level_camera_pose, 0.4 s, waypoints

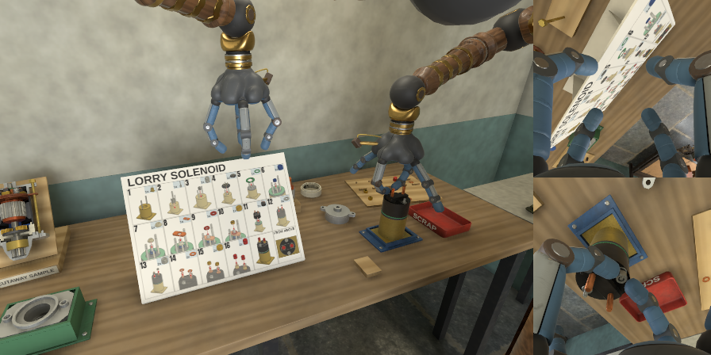R 348 428 781, 0 100 0, 84 0 54, 17, tips 0 -18 163, 143 0 160, 0 18 163, -143 0 160. L -63 250 713, 0 100 0, 99 0 16, 83, tips 0 51 179, 52 0 179, 0 -51 178, -52 0 179. Base. Camera 569, -1 43 90, 100 3 0
R587607445500600500584500554017t500500500i500500500m500500500r500500500 L484562428500600500599500516083t500500500i500500500m500500500r500500500 B500500500

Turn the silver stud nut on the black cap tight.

R587607445499600499565502576017i502500499r498500498 Li499500500
